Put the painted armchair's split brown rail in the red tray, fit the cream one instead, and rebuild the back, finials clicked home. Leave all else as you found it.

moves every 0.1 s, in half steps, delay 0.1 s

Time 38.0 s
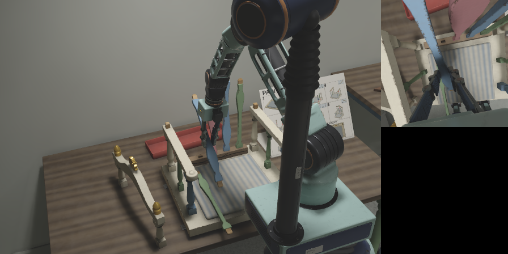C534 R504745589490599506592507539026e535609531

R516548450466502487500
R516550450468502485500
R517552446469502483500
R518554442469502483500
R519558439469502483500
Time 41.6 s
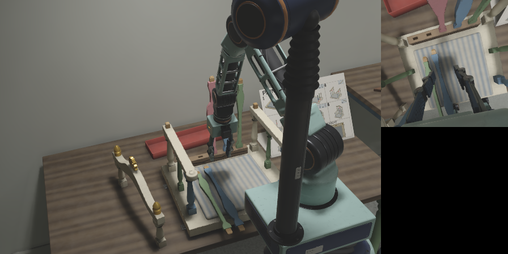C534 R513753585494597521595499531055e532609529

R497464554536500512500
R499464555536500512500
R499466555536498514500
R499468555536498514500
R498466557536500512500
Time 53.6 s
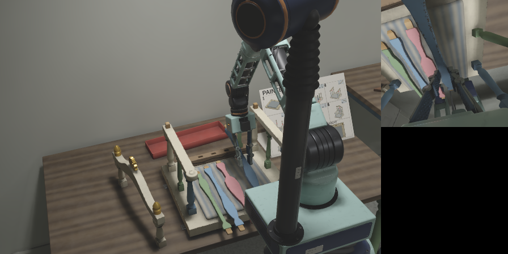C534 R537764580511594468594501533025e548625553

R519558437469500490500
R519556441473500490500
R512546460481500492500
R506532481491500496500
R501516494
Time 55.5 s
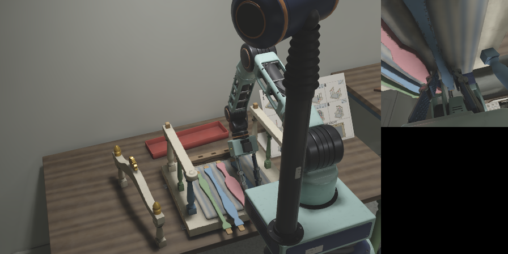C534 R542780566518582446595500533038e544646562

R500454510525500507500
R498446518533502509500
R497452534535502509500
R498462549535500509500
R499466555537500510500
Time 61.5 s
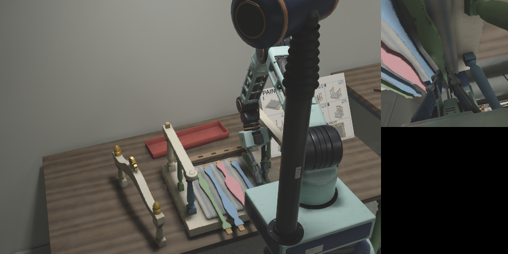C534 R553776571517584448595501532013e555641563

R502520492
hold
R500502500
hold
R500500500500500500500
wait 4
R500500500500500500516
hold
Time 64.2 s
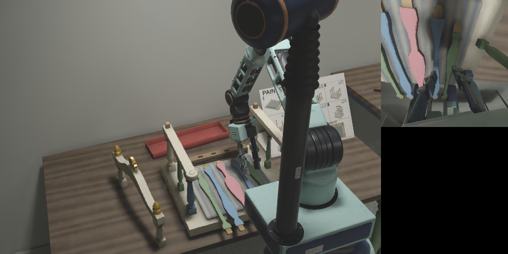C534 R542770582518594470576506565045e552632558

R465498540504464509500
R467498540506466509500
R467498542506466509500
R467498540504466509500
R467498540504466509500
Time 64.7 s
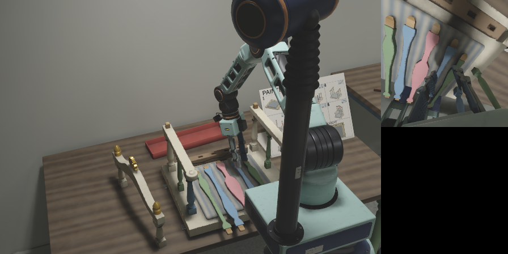C534 R533769594518596480549508587045e550635559

R465498542506464509500
R465498542506464509500
R465498540504466509500
R467498540504466509500
R467498542506466509500
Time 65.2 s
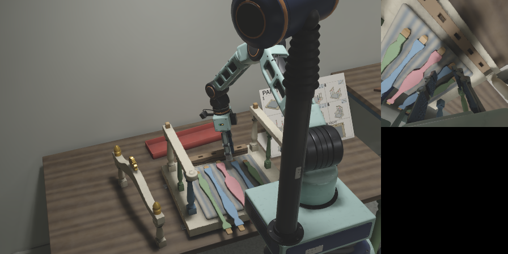C534 R523769605515598490517508598045e549638561

R467500542506464509500
R465500540504464509500
R465500540504466509500
R466504538504468509500
R473520533505472507500
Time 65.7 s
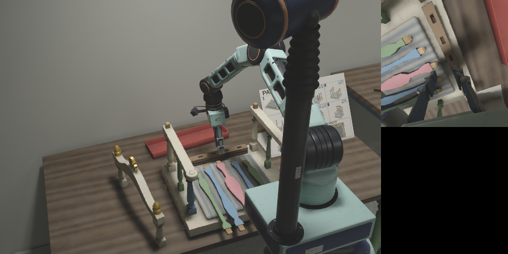C534 R514768616509600498482504598045e549644563

R481546521503482505500
R492558511504492503500
R497554504
R500538500
R500518498
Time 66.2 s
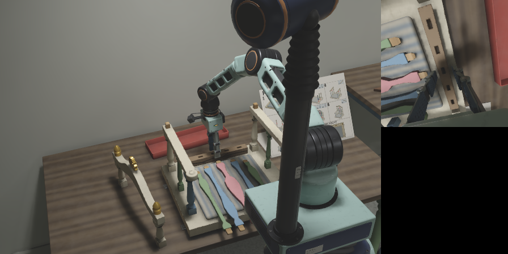C534 R509779621505600501468500595045e548655566

hold
hold
hold
R500500500500500500460
R500500500500500500460
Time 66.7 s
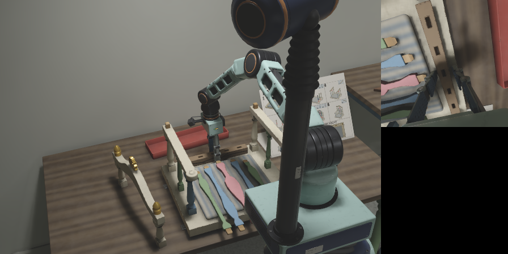C534 R509782621505600502468500595045e548656566

R500500500500500500460
R500500500500500500462
hold
hold
R500492500
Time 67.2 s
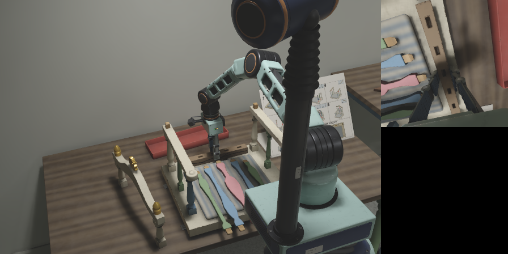C534 R509782621505600502468500595029e548656566

R500476500
R500458500
R500444500
R500434502
R500422502
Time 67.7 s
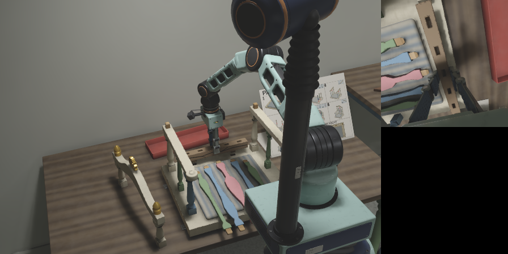C534 R509772621505600502468499595029e549650565

R500412500498500500500
R500404500
R500400500
R500402500
R500402502
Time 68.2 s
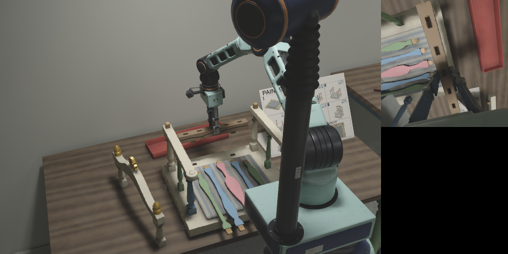C534 R509747621505600502468500595029e552635560

R499400504
R495408515504500503500
R485432542509498506500
R478466567515498505500
R473502582521498506500
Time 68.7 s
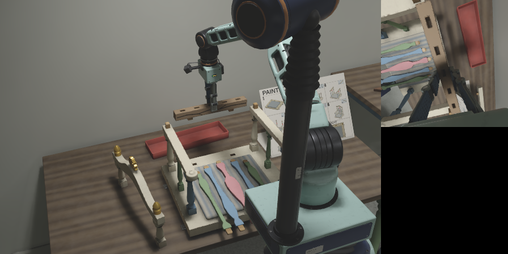C534 R507724628502600506467495594029e554625555

R474522576521496508500e492538521
R478520555515496507500e496532518
R487512534511498504500
R493504515
R500502502
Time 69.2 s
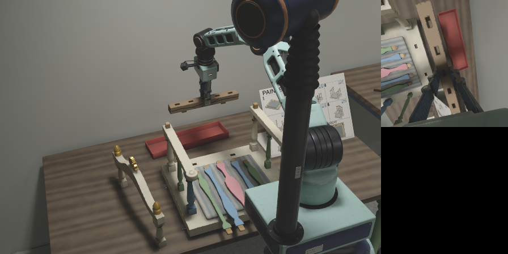C534 R502728643497598520466481592029e551634559

hold
hold
B503499500
B513496498
B524492497
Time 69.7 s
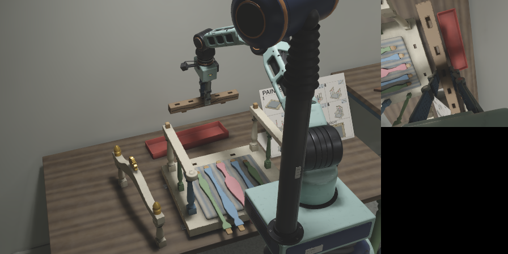C534 R502728644497598520466480592029e551634559

B527491497
B519494498
hold
hold
hold
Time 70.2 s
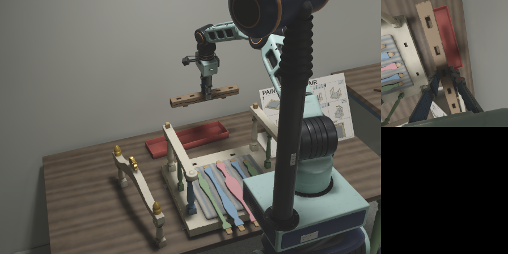C534 R503728654497598520467481592029e552634570

hold
hold
hold
R493518505504500501500
R483540513507498504500
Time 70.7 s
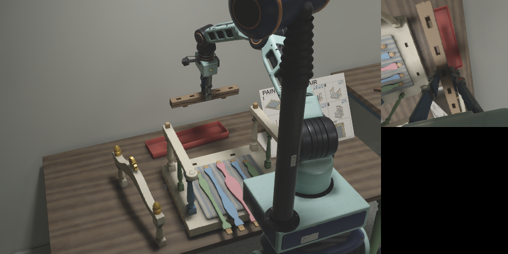C534 R503728654497598520467480592029e552634570

R471568523513498505500
R463584529519498506500
R459594528521496508500
R457596530521496508500
R459596532521496508500
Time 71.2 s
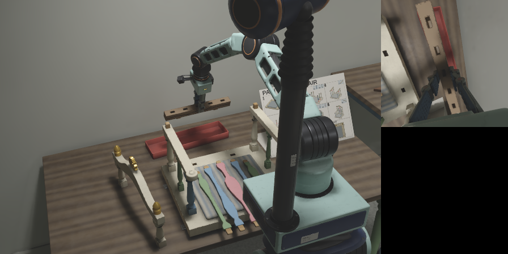C534 R494750661491594534466465587029e547643572

R459596532521496508500
R459594532523496509500
R459588530521498506500
R469570522517498506500
R478550516513498505500
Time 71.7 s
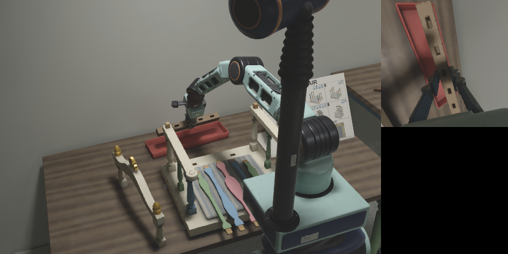C534 R483775669484585550466448579029e536664574

R490522510
hold
hold
hold
hold
hold
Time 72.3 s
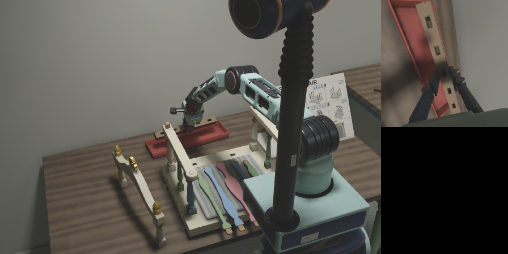C534 R481780671482583553467444576029e533672573

R502514500
R502530500
R504542499502502500500
R504542499
R502536498
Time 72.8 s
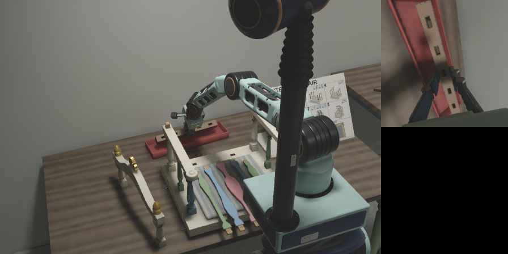C534 R481787671483583554468444576029e532677573

R502524500
R500512500
hold
hold
R500502500498500500511
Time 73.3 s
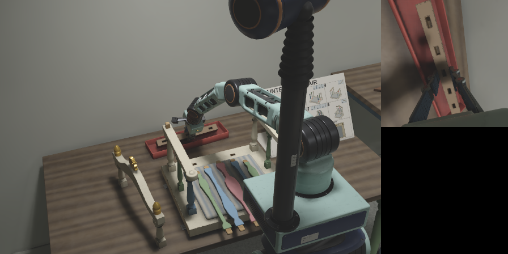C534 R482792671483582554468443576029e532683572

hold
hold
R500500500
R500498498
R501488494
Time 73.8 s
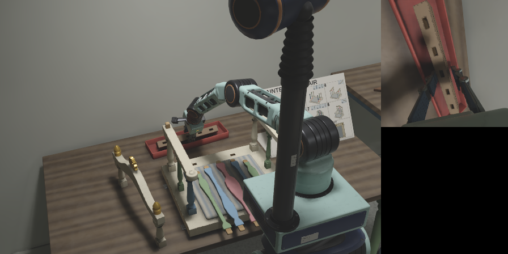C534 R482792670483583553468444576040e532684572

R502478488
R506470483
R506468479500500498523
R508456473
R512442472
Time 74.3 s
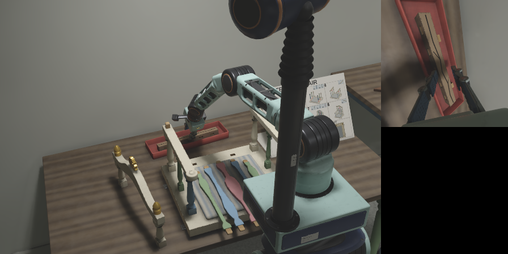C534 R483785666483582554467444576045e530672572

R525422487495502497500
R542414507487504493500
R558416524481504492500
R567422530478504489500
R573422532478506489500
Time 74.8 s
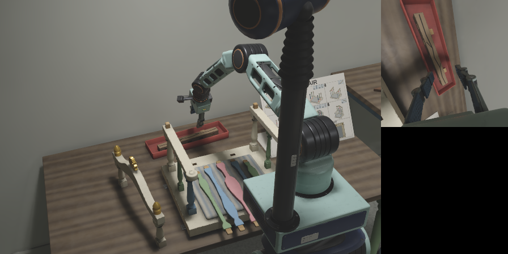C534 R493764667489588547467453582063e539653573

R571424531478506489500
R571424533478504487500
R567430530480504490500
R554444524483504492500
R536464516489504494500
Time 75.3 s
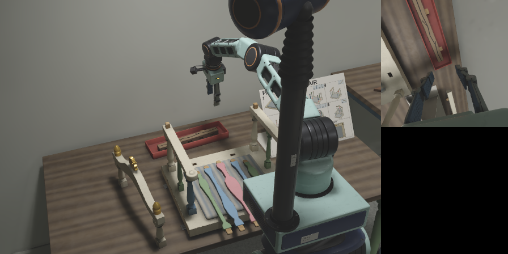C534 R512743675500596528467473590063e549656577

R517484508495502495500
hold
R502500500
hold
hold
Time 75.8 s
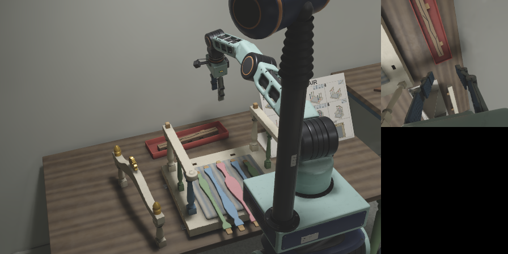C534 R516740676502597525467477592063e547665578

B500498500
B501494500
B502490500
B503486500
B504483500
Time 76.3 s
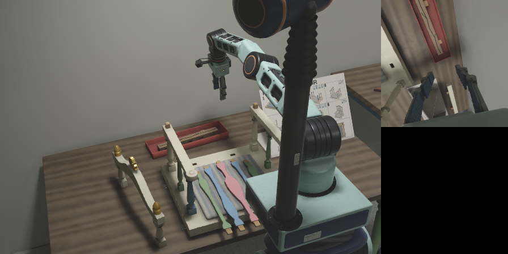C534 R519740678503597525467477592063e549664579

B505479500
B505476500
B506473500
B506470499
B507467499
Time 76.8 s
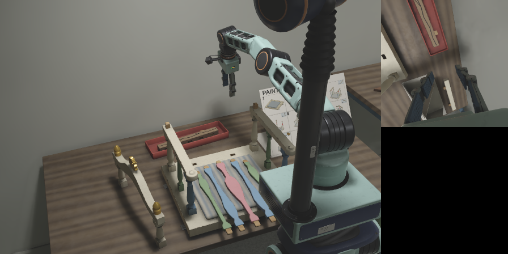C534 R530740685503597525467477592063e559664585

B507466500
B508465500
B508464500
B508462500
B508463500
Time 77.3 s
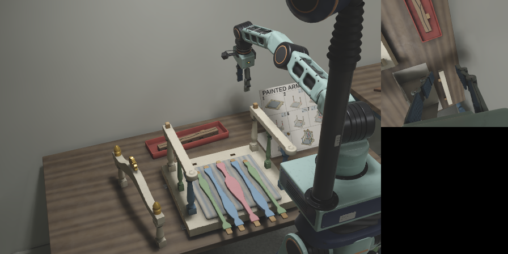C534 R547740695503597525467477592063e576664595

B508463500
B508463500
B508463499
B507466499
B507468500
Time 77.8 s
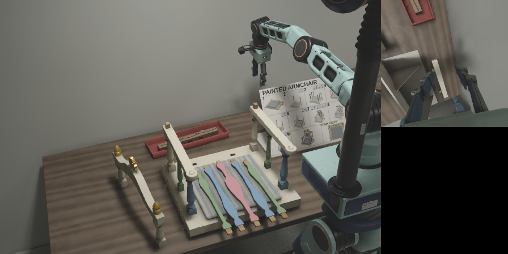C534 R566740706503597525468477592063e595664606

B506469500
B506472500
R500500500 B505475500
B505478500
B504482500
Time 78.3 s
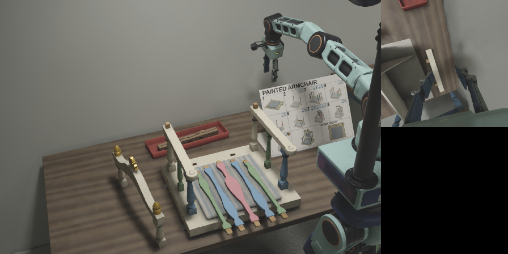C534 R580740714503597525467477592063e609664614

B503486500
B502490500
B502493500
hold
hold
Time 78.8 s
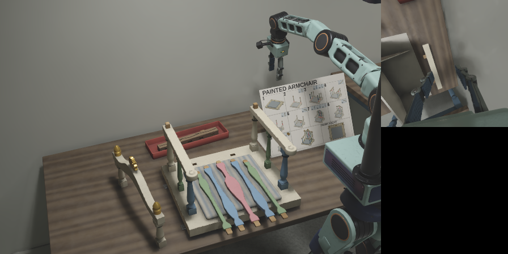C534 R585740717503597525467477592063e615665618

hold
hold
hold
hold
R500506500e500506500
R500520500e500518500
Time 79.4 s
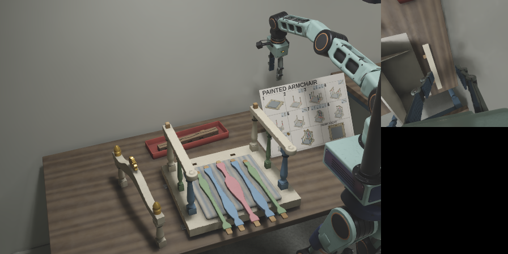C534 R585740717503597525467477592063e615665618

R500534500e500532500
R500544500e500540500
R500550500e500546500
R500548500e500546500
R500544500e500544500
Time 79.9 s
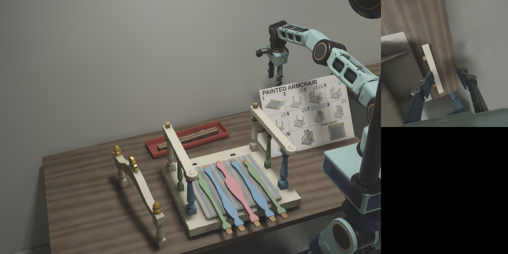C534 R585751717503597525467477592063e615674618

R500544500e500544500
R500544500e500544500
R500542500e500544500
R500542500e500544500
R500544500e500546500
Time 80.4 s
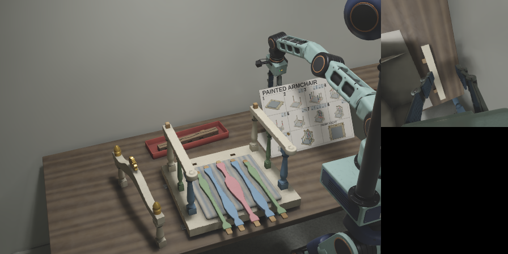C534 R585763717503597525467477592063e615686618

R500542500e500544500
R500532500e500538500
R500516500
hold
hold
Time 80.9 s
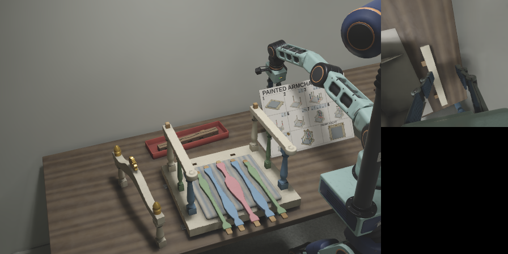C534 R585771717503597525467477592063e615696618

hold
hold
hold
R511514496498500498500
R526532491496502497500
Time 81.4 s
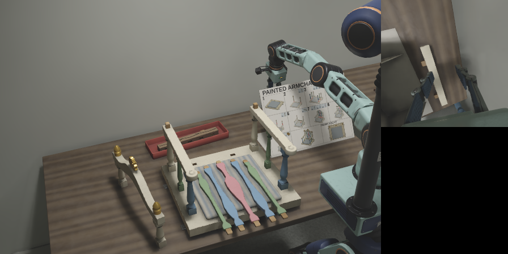C534 R585772717503597525467477592063e615696618

R546552487495504495500
R555566483493504494500
R544572485495502495500
R526570491496502497500
R511558496
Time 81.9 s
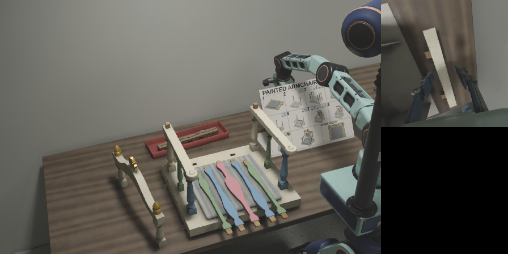C534 R596788713508598520469483594063e621696619

R504546499
R500524500
hold
R500500500
R500500500500500498460
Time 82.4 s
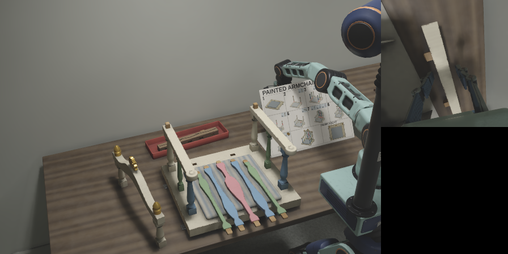C534 R597796713508598520469484594063e621703620

R500500500500500498460
R498500500500500500460
R500500500500500500460
R500500500500500500460
hold
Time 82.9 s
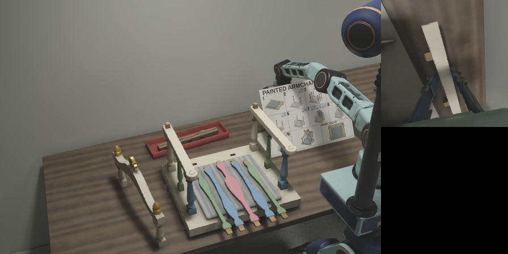C534 R597796713509598520469484594033e620703620

R500500502
R500484502
R500460500
R500430500
R502414500
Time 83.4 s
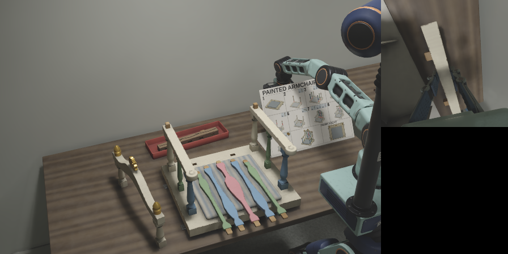C534 R597790713509598520469484594031e621700620

R500408500
R500410500
R500412500
R500410502
R500412500
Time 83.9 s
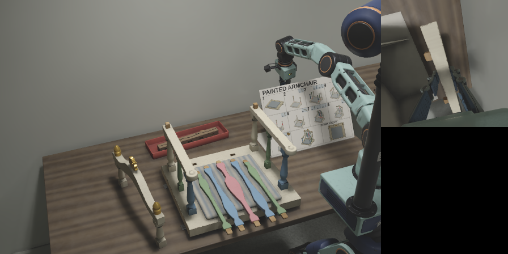C534 R597765713508598520469484594031e622686618

R498412498500500502500
R500412490
R502412482500500502500
R502416472499500504500
R501414464499502506500
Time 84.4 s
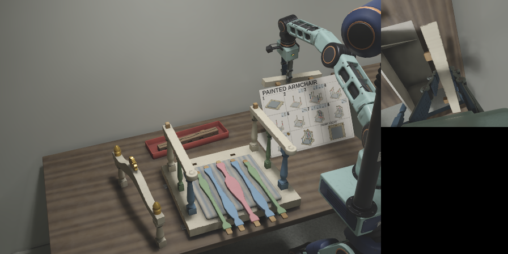C534 R597741710506598520470483594031e623675615

R502414449498502510500e543412460
R501416435500502512500e553402450
R503422425499502514500e554402438
R501428418497504516500
R501432415497504516500
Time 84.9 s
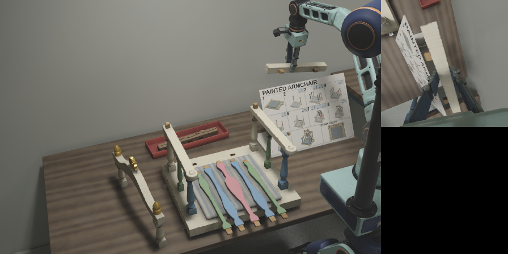C534 R598719694496598519473480594031e635649602

R504436413497504516500
R504436411497504516500
R504440411496502518500
R504448405496500522500
R504458401493500523500
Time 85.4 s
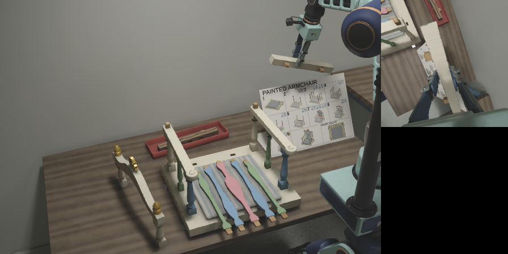C534 R599702669480596518480478595031e645629578

R507474399490500527500
R508488395487498532500
R510506402485494534500
R511524410485492534500
R509538418485492534500
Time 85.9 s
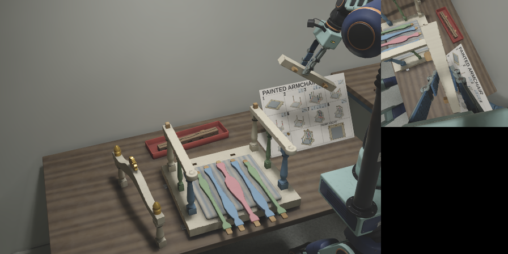C534 R601699642454588509484482597031e647618552

R510548424485490534500
R510554433485490534500
R512562435483490533500
R510564435483488531500
R510566435485488532500
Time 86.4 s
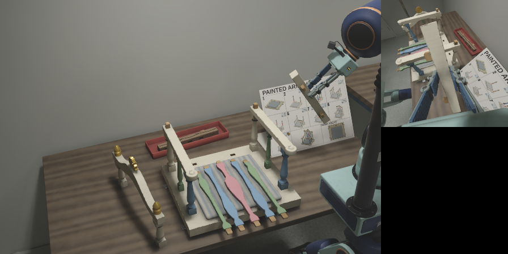C534 R604714621428569492479490597031e652619551

R511566437485490532500e587540555
R511564437483490531500
R513564437483490531500
R512566435486490530500
R512566435485490532500
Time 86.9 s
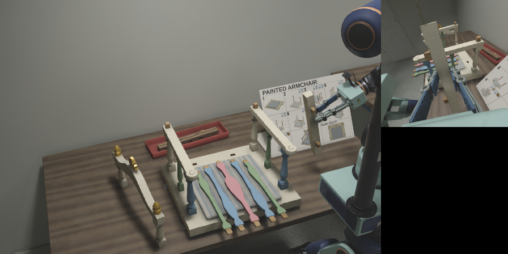C534 R607733604412541475472497596031e676631567

R513562439486488530500
R511564445488490526500
R507564455490492520500
R503554474494496511500
R502542492
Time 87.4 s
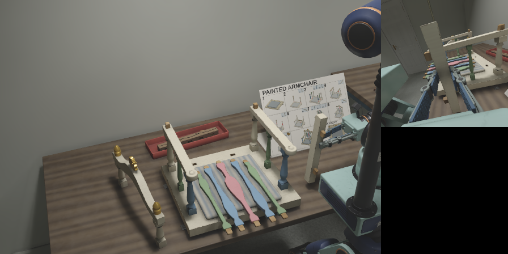C534 R610751589407514465465500594031e699660583

R500526498
hold
hold
hold
hold
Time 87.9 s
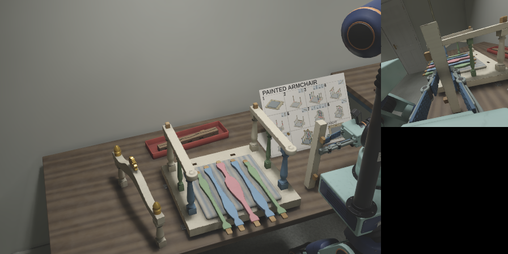C534 R610755589408514465464500593031e700666585

hold
R500500500503500496500
R498502500504500493500e502486488
R498504500503500495500e509494488
R500508500e512504492
R498510500500500500500e511512498
